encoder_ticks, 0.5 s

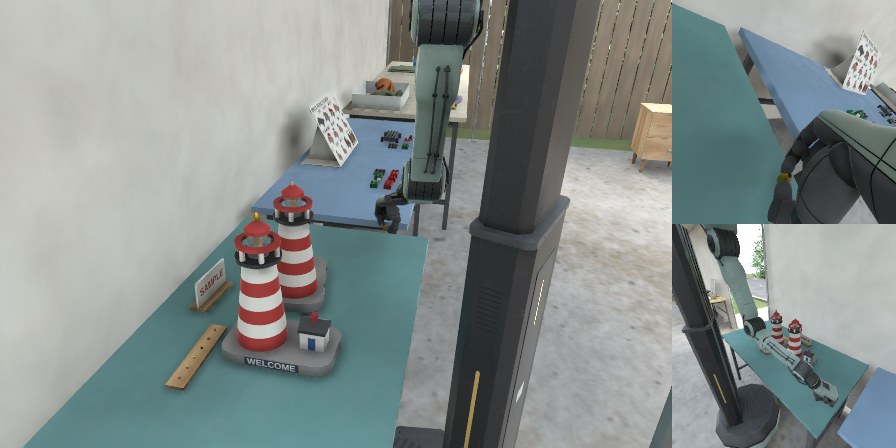R joints 62 17 61 28 -48 -47, 423 -470 41, 2 -1 -100, 88 -48 2, 3, tips 22 39 128, 25 69 130, 8 53 78, -13 50 69. Torso joints 761. Base. Camera -344 964 810, 51 -75 -42, -82 -57 1
2758,2241,2738,2362,1506,1513,3,22,39,128,25,69,130,8,53,78,-13,50,69,761,0,0,2048

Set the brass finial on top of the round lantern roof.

2702,2122,3044,2327,1321,1569,0,23,43,127,25,65,129,8,52,78,-13,50,70,761,0,0,2048
